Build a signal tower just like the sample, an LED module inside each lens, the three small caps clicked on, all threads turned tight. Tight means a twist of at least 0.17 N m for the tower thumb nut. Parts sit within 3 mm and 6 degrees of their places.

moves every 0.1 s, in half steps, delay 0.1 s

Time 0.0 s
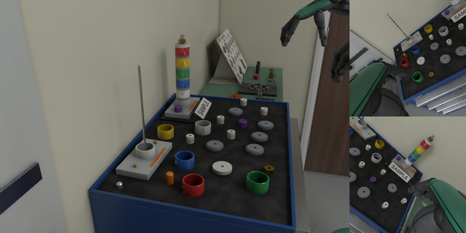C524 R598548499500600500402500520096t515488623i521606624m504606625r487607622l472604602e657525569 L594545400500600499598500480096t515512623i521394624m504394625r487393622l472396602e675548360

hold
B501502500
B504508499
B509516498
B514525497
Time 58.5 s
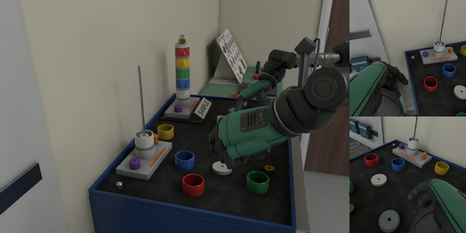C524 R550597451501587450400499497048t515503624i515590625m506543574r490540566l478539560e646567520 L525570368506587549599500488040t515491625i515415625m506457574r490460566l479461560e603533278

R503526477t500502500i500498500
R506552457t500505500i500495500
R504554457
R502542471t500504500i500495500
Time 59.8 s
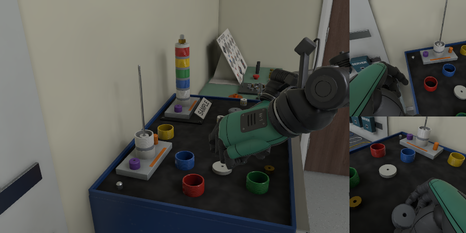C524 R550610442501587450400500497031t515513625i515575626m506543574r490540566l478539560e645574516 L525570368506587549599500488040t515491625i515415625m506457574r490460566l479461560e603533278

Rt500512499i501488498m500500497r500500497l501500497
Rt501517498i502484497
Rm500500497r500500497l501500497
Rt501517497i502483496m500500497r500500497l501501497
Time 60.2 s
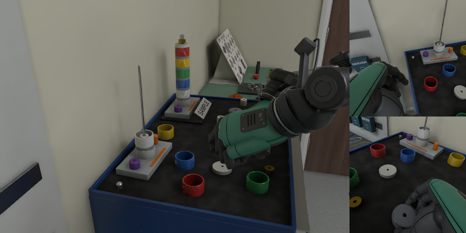C524 R550610442501587450400500497029t515514624i515573625m506543571r490540563l479539558e645574516 L525570368506587549599500488040t515491625i515415625m506457574r490460566l479461560e603533278

Rm500500497
Rm500500497r500500497l500500498
Rm500500497r500501497l500500498
R500490500
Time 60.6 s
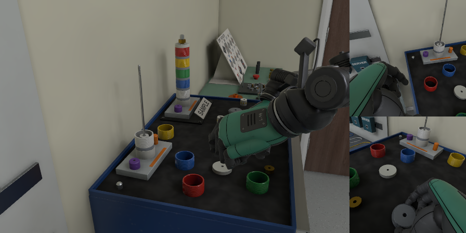C524 R550610442501587450400499497029t515515624i516573625m506543567r490540560l479539554e645574516 L525570368506587549599500488040t515491625i515415625m506457574r490460566l479461560e603533278

R500476500m500500497r500501498l500501498
R490456501
R476440503500502500500
R460430503500506500500m500501499r500501499l500501499
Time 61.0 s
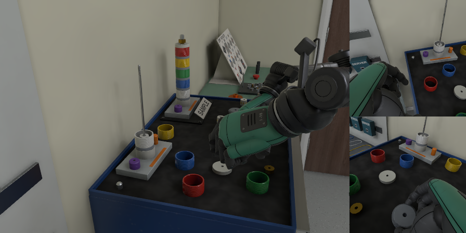C524 R548601443501587450400499498029t515515624i515573625m506543564r490541557l478540552e641573516 L525570368506587549599500488040t515491625i515415625m506457574r490460566l479461560e603533278

R442426504500510500500
R430426506500510500500
R426428506500510500500m500501499r500501499e425496472
R424430506500512500500
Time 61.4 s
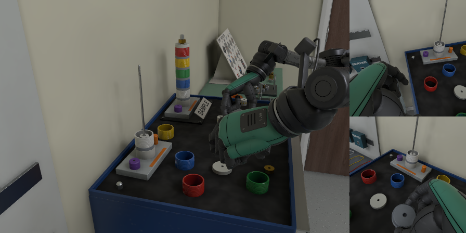C524 R536587444498586450400500504029t515515624i515573625m506544563r490542557l478541551e631572514 L525570368506587549599500488040t515491625i515415625m506457574r490460566l479461560e603533278

R424432506502512500500
R424432506502512500500
R424432506500512502500
R422432507500510502500
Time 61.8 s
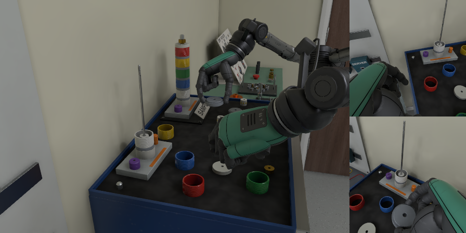C524 R519572445494587450401500512029t515515624i515573625m506545562r490542556l478541551e615567507 L525570368506587549599500488040t515491625i515415625m506457574r490460566l479461560e603533278

R422432507500510502500
R422434507500512502500
R422434505500512502500
R420434505500512502500t502517498l500501500
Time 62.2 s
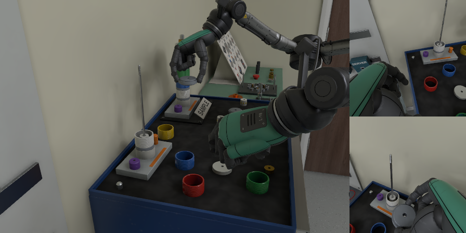C524 R502557446490586451402500520029t515515624i515573625m506545562r490542556l478541551e601558499 L525570368506587549599500488040t515491625i515415625m506457574r490460566l479461560e603533278

R420434503500512502500
R423438500502512502500
R429444496502512502500
R445462485500510502500
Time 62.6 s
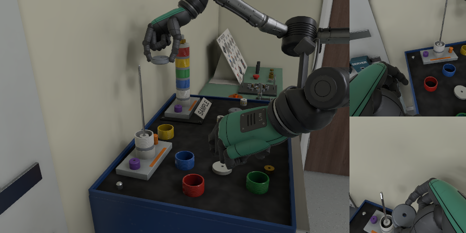C524 R485543447487587452404501527029t516515624i515573625m506545562r490543556l478542551e589542487 L525570368506587549599500488040t515491625i515416625m506457574r490460566l479461560e603533278

R466482476500508502500
R481496480
hold
R498500500
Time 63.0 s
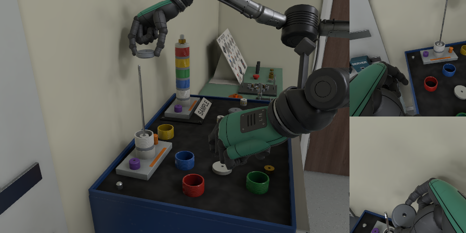C524 R478540442485587453405500531029t516515624i515573625m506545562r490543556l478542551e585534476 L525570367506587549599500488040t515491625i515415625m506457574r490460566l479461560e603533278

hold
hold
R496500484
R489502463
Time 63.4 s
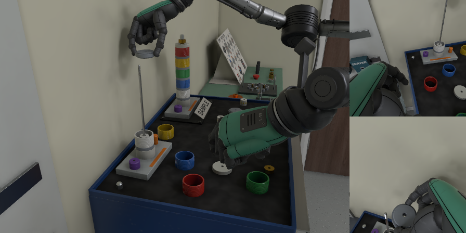C524 R478540442484587453405500532029t516515624i515573625m506545562r490543556l478542551e585534476 L525570368506587549599500488040t515491625i515415625m506457574r490460566l479461560e603533278

R486504454
R487508461
R493506475
R496506488
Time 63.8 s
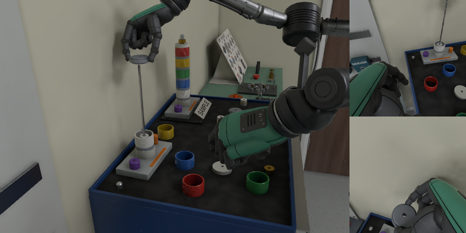C524 R475541434484587453405500532029t516515624i515573625m506545562r490543556l478542551e583531470 L525570367506587549599500488040t515491625i515415625m506457574r490460566l479461560e603533278

R500510498
R500514500
R500512500
hold
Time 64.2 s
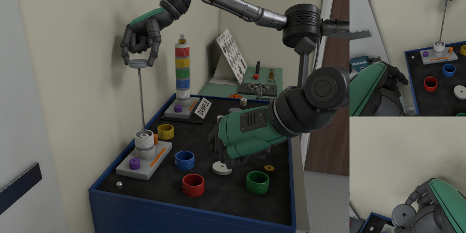C524 R474543433484587453405500532029t516515624i515573625m506545562r490543556l478542551e583532469 L525570368506587549599500488040t515491625i515415625m506457574r490460566l479461560e603533278

hold
hold
R502502500
R500518500e502522500
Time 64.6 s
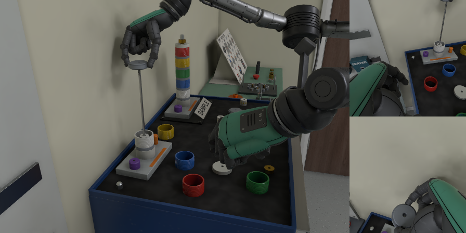C524 R475544433484587453405500532029t516515624i515573625m506545562r490543556l478542551e583533469 L525570368506587549599500488040t515491625i515415625m506457574r490460566l479461560e603533278

R500540502e501534506
R500560500
R500572500
R500578502
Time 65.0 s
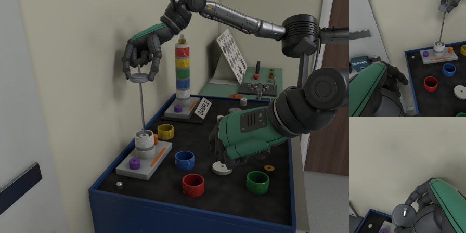C524 R474556433484587453405500532030t516514624i515573625m506545562r490543556l478542551e584542471 L525570368506587549599500488040t515491625i515415625m506457574r490460566l479461560e603533278

R500580502
R500580500
R500578500
R500578500 L500500500
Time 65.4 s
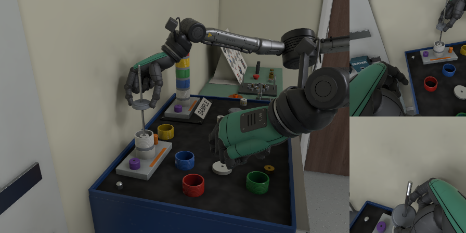C524 R474574433484587453405500532030t516514625i515573625m506545562r490543556l478542551e585551473 L525570368506587549599500488040t515491625i515415625m506457574r490460566l479461560e603533278

R500576502
R500562502
R500544500e507524493
R500528500e505516493
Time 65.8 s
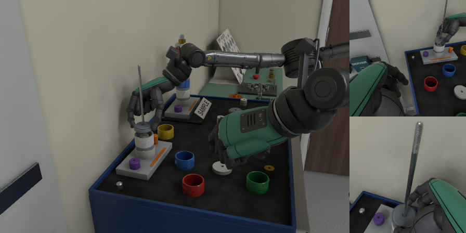C524 R474587433484587453405500532030t517514625i515573625m506545562r490543556l478542551e587555473 L525570368506587549599500488040t515491625i515415625m506457574r490460566l479461560e603533278

R500518500t499518497e503508495
R500506500
hold
hold
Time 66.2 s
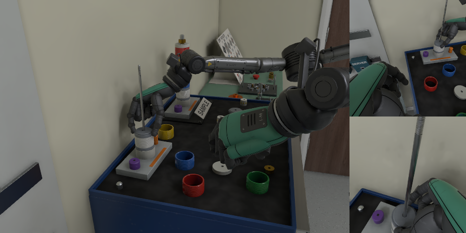C524 R474590433484587453405500532030t516514624i515573625m506545562r490543556l478542551e587558472 L525570367506587549599500488040t515491625i515415625m506457574r490460566l479461560e603533278

R500502500500498500500t500513498i501488498
R500500500500496500500t500504500i500496500
R500500500500494500500t500499500i500501500
R498500500500494500500t500499500i500501500
R498500500500494500500t499498500i500501500
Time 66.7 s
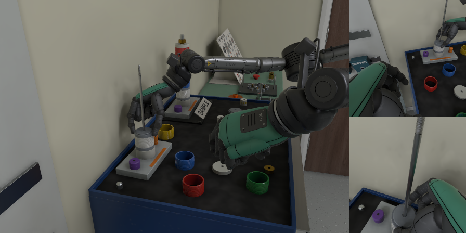C524 R474590433485587453404500529031t516513625i515574625m506545562r490543556l478542551e587557472 L525570368506587549599500488040t515491625i515415625m506457574r490460566l479461560e603533278

R500498502500494500500t499498500i500502500
R503496508t499495500i500507500m500499502r500499502l500499501
R506494517t500497500m500499506r500497503l500500503
R513492535t499500500i500505500r500498506l500499504
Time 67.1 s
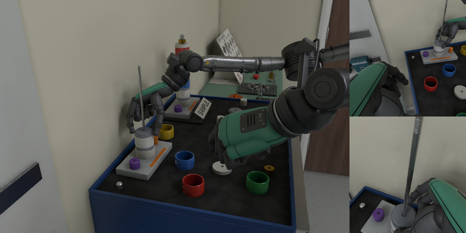C524 R474590434487587452403500526036t516510625i515578625m506545563r490542556l478542551e587557472 L525570367506587549599500488040t515491625i515415625m506457574r490460566l479461560e603533278

R521490552m500500506l501498505
R542492567500502500500t500502500m500500506r500500503
R562496572t500501500r500500502l500500502
R580504566498502500500m500500503r500500502l500500502
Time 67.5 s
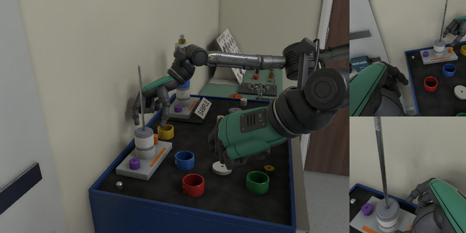C524 R479588444486587452404499527038t515510625i515582625m506544571r490540562l478540557e592560482 L525570367506587549599500488040t515491625i515415625m506457574r490460566l479461560e603533278

R590508554r500500502e575542578
R595512545500502498500r500500502
R596516539r500500502
R596518537l501499501
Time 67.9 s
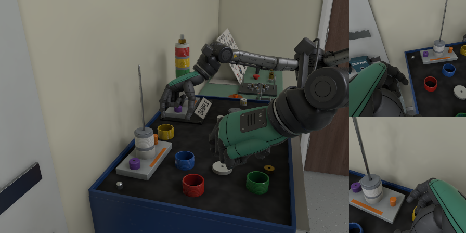C524 R498589457485587453404499529038t515510625i515582625m506544574r490540565l478540559e608568500 L525570368506587549599500488040t515491625i515415625m506457574r490460566l479461560e604533278

R596516537498502498500
R598516537
R598518535
R589516532500500498500
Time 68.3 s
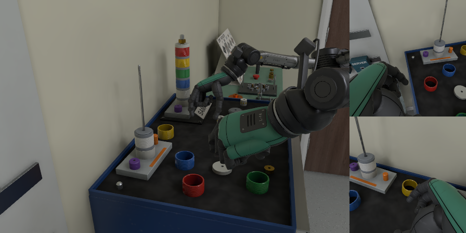C524 R519593465484587453405499530038t515510625i515582625m506544574r490540566l479539560e628570513 L525570368506587549599500488040t515491625i515415625m506457574r490460566l479461560e603533278

R578514528500502498500
R561512520
R542508514
R521504509
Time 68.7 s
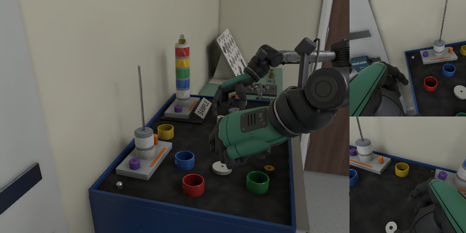C524 R536596471484587453405499532038t515510625i515582625m506544574r490540566l479539560e645565521 L525570368506587549599500488040t515491625i515415625m506457574r490460566l479461560e603533278

hold
R500500500
hold
R499502496t500502500i500497500
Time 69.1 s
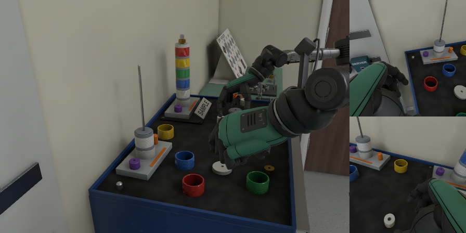C524 R539597472484587453405500531038t515510625i515582625m506544574r490540566l479539560e648563522 L525570368506587549599500488040t515491625i515415625m506457574r490460566l479461560e603533278

R497522478t500504500i500495500
R495542460t500504500i500495500
R493544461t500504500i500495500
R492534473t500504500i500495500
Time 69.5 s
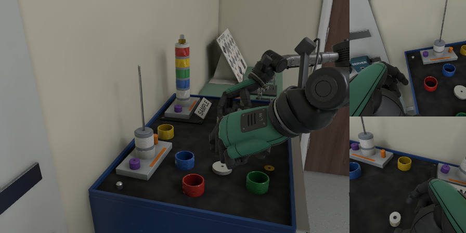C524 R538602468484587453405500531032t515514625i515578625m506544574r490540566l479539560e646566521 L525570368506587549599500488040t515491625i515415625m506457574r490460566l479461560e603533278

R496526488t500504500i500495500
R500516498t500504500i500495500e503514494
R502506500t500504500i500495500
Rt500505500i500495500
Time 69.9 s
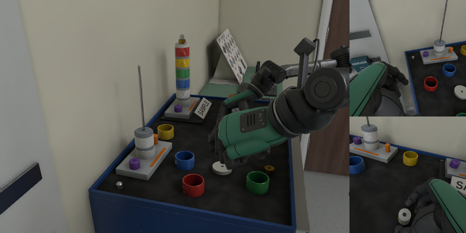C524 R537608464484587453405500531025t515518625i515572626m506544574r490540566l479539560e645571518 L525570368506587549599500488040t515491625i515415625m506457574r490460566l479461560e603533278

R500500500t500505500i500495500
Rt500505500i500495500
Rt500505500i500495500
Rt500505500i500494500
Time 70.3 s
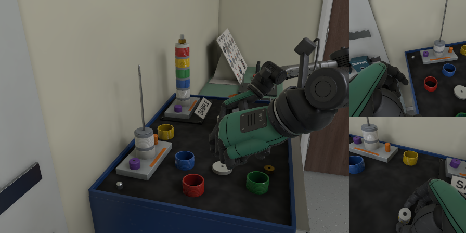C524 R537608464484587453405500531015t515525625i516565626m506544574r490540566l479539560e645571518 L525570368506587549599500488040t515491625i515415625m506457574r490460566l479461560e603533278

Rt499505500i500494500
Rt500502499i500498499
Rt500507498i501493498m500500499r500500499l500500499
Rt501513497i502488496m500500497r500500497l500500497
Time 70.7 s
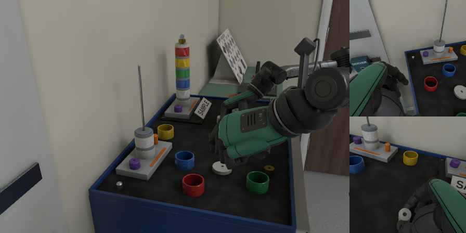C524 R537608464484587453405500531011t515527625i515562626m506544574r490540566l479539560e645571518 L525570368506587549599500488040t515491625i515415625m506457574r490460566l479461560e603533278

Rt501515496i502486495l501500497
Rm500500497r500500497
Rt501516496i502485495m500500497r500500497l501501497
Rm500500497
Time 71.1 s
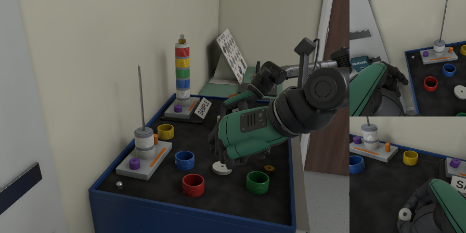C524 R537608464484587453405500531010t515528624i515561625m506544571r491540563l479539556e645571518 L525570368506587549599500488040t515491625i515415625m506457574r490460566l479461560e603533278

R500490500m500500497r500500497l500500498
R500476500t501515496m500500497r500500497l500500498
R494456497
R481438493m500500497r499501498l500501498
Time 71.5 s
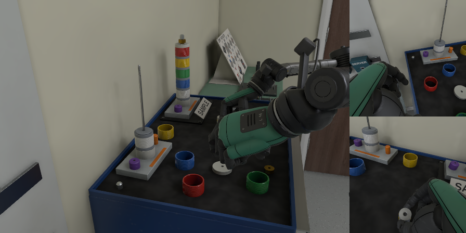C524 R537605464484587453405500531009t515528624i515561625m506544567r491540559l479540553e645570518 L525570368506587549599500488040t515491625i515415625m506457574r490460566l479461560e603533278

R462426489
R443420484m500500497
R433418479m500501498r500501499l500501499
R428418478
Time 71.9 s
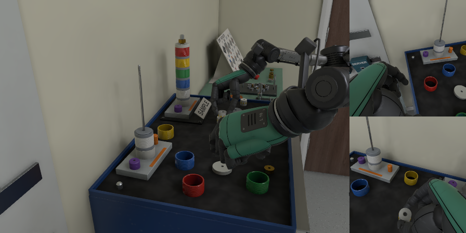C524 R528588461484587453405500531010t515528624i515561625m507544563r490540557l479541552e634569516 L525570368506587549599500488040t515491625i515415625m506457574r490460566l479461560e603533278

R428420478
R428422476500502502500r500502499
R428422476
R426422476
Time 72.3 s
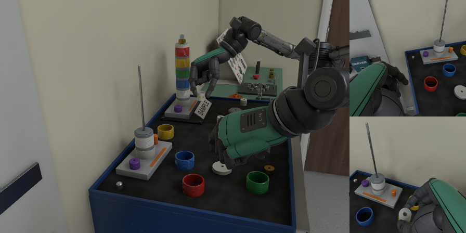C524 R512571456484587452405500531010t515528624i515561625m507545563r490542556l478541551e615565509 L525570368506587549599500488040t515491625i515415625m506457574r490460566l479461560e603533278

R426424476
R426424476
R424424474
R423426472
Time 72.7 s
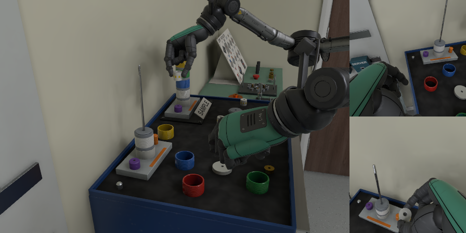C524 R495554450485587452405500531010t515528624i515561625m507545563r490543556l478541551e598554498 L525570368506587549599500488040t515491625i515415625m506457574r490460566l479461560e603533278

R427430472
R433438471
R447454469
R465478466
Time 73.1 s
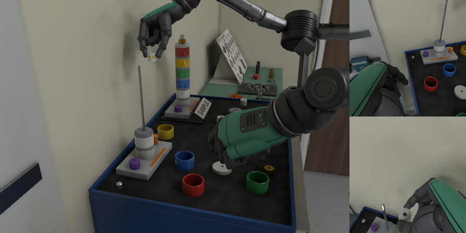C524 R481540444485587452405500531010t515528624i515561625m507545563r490543556l478541551e587538482 L525570368506587549599500488040t515491625i515415625m506457574r490460566l479461560e603533278

R480494474
hold
hold
R500500502
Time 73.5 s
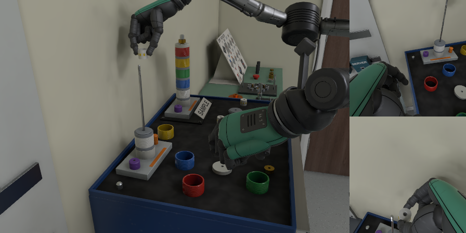C524 R477538439484587453405500532010t515528624i515561625m507545563r490543556l478541551e584532474 L525570367506587549599500488040t515491625i515415625m506457574r490460566l479461560e603533278

hold
R497500490
R492502475
R489504467
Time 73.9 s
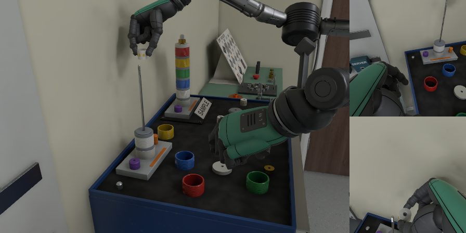C524 R476538438484586453405499532010t515528624i515561625m507545563r490543556l478541551e584532473 L525570368506587549599500488040t515491625i515415625m506457574r490460566l479461560e603533278

R492506473
R496506482
R497506492
R499510496
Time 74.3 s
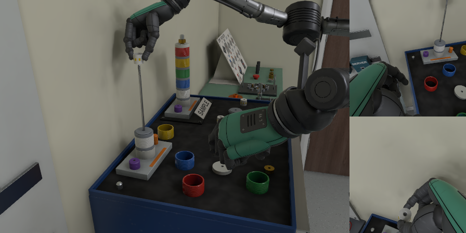C524 R475540433484586453405499532010t515528624i515561625m507545563r490543556l478541551e583531469 L525570367506587549599500488040t515491625i515415625m506457574r490460566l479461560e603533278

R500514500
R500512500
R500506500
hold
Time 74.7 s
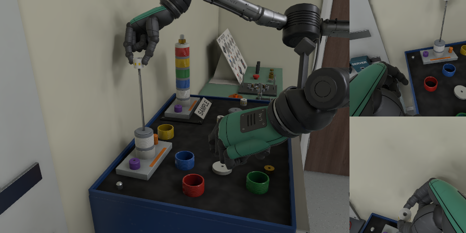C524 R475542432484587453405499532010t515528624i515561625m507545563r490543556l478541551e583532469 L525570368506587549599500488040t515491625i515415625m506457574r490460566l479461560e603533278

hold
hold
R500522500e498520500
R500548500
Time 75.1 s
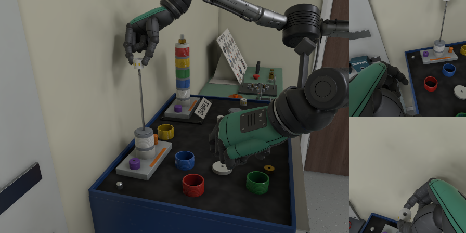C524 R475543433483586453405499532010t515528624i515561625m507545563r490543556l478541551e583532469 L525570368506587549599500488040t515491625i515415625m506457574r490460566l479461560e603533278

R500570500
R500582502
R500592502
R500592502
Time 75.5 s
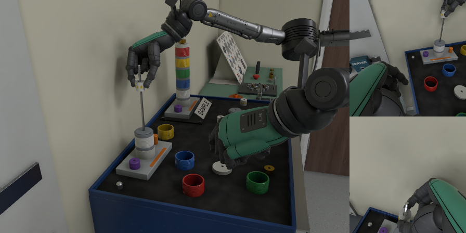C524 R475559433484587453405499532010t515528624i515561625m507545563r490543556l478541551e584542472 L525570368506587549599500488040t515491625i515416625m506457574r490460566l479461560e603533278

R500590500
R500586500
R500570500e510538497
R502552502
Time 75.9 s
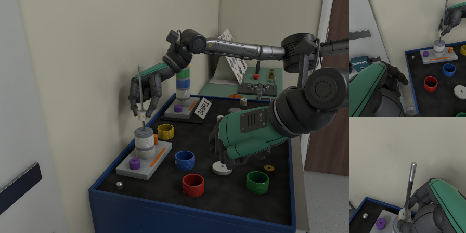C524 R474578433484587453405499532010t515528624i515561625m507545563r490543556l478541551e586552473 L525570368506587549599500488040t515491625i515415625m506457574r490460566l479461560e603533278

R502534500
R500518500
R500508500
hold
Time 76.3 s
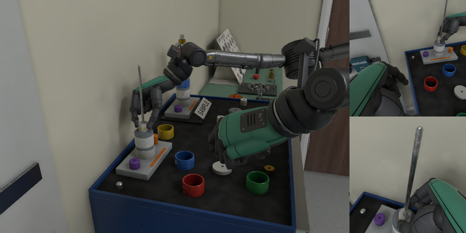C524 R475585433483587453405499532010t515528624i515561625m507545563r490543556l478541551e587556473 L525570368506587549599500488040t515491625i515415625m506457574r490460566l479461560e603533278

hold
hold
R500502500500498498500t500508498i501493498 L489510520t500506500i500494500
R500502502500496498500t500501500i500500501 L478522543502502500500
R498502502500494500500t500499500i500501500 L466532563
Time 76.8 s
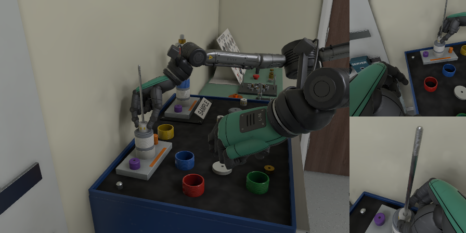C524 R475585433484587453405500531010t515528624i515562625m507545563r490543556l478541551e587556473 L524571369506587549599500488042t515492625i515414625m506457574r490460566l479461560e601534279

R498502500500494500500t500498500i500501500 L458538574
R498500500500494500500t500498500i500501499 L456542579
R500496502t500497500i500502500 L459542580
R503494506500498500500t500492500i500509500m500498503r500500503l500500502 L459540580500502502500
